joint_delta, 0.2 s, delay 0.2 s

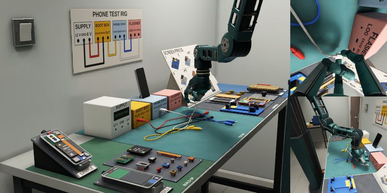R joints 35 15 71 0 -90 -6, 459 -257 47, 51 -29 -81, 71 -40 59, 25, tips 0 29 105, 13 8 156, -15 9 157. Torso joints 819. Base. Camera -381 1265 454, 57 -79 -22, -81 -59 -1

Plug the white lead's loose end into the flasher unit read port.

R526551421483515251485t500500501i485492492m515492494 B500500500
